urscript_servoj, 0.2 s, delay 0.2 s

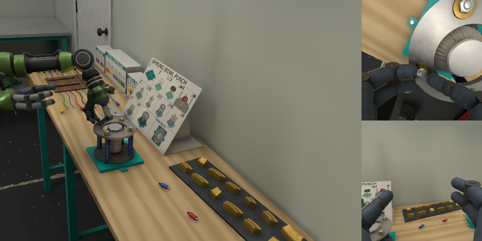R joints -63 -53 126 -116 -43 -160, 331 -176 359, 95 -26 17, -28 -96 9, 86, tips 0 -52 146, 12 51 146, -12 51 147. L joints -18 10 87 31 -70 129, 532 18 133, -1 0 -100, 42 -91 0, 12, tips 0 15 130, 12 -14 131, -12 -13 131. Torso joints 838. Base. Camera 148 -1189 783, 47 77 -44, 87 -48 9
servoj([-1.1031, -0.9217, 2.1956, -2.0193, -0.7588, -2.7989]) # right
rq_move(82) # right
set_thumb([0.000, -0.052, 0.146]) # right
set_index([0.012, 0.051, 0.146]) # right
set_middle([-0.012, 0.051, 0.147]) # right
servoj([-0.3139, 0.1682, 1.5120, 0.5328, -1.2171, 2.2517]) # left
rq_move(231) # left
set_thumb([0.000, 0.015, 0.130]) # left
set_index([0.012, -0.014, 0.131]) # left
set_middle([-0.012, -0.013, 0.131]) # left
set_torso([0.838])
set_base([0.000, 0.000, 0.0000])

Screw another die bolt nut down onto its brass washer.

servoj([-1.1017, -0.9217, 2.1953, -2.0211, -0.7579, -2.7973]) # right
rq_move(81) # right
set_middle([-0.012, 0.051, 0.146]) # right
rq_move(253) # left
set_thumb([0.000, 0.010, 0.129]) # left
set_index([0.012, -0.012, 0.131]) # left
set_middle([-0.012, -0.005, 0.131]) # left
set_base([0.000, 0.000, -0.0002])
